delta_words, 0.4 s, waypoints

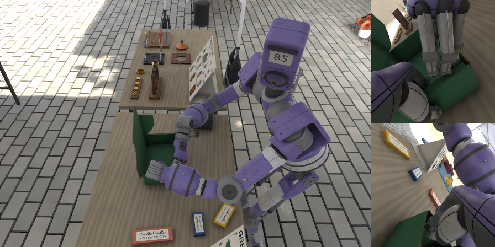R -38 1030 822, -42 86 -29, 20 -22 -96, 0, tips 14 40 124, 21 49 125, 4 50 123, -13 51 121. L -99 1074 800, -1 100 0, 9 0 -100, 4, tips 16 -37 124, 21 -56 123, 5 -56 123, -12 -57 119. Base. Camera 1108, 1 67 74, 100 -1 0

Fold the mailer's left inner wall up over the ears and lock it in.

R up 8 near 5 tipaway 1t501505499i500501500m500502501r500500500 L down 7 near 1 tipaway 0 close 4t501488496i500504499m499504499r500496502 B500500500
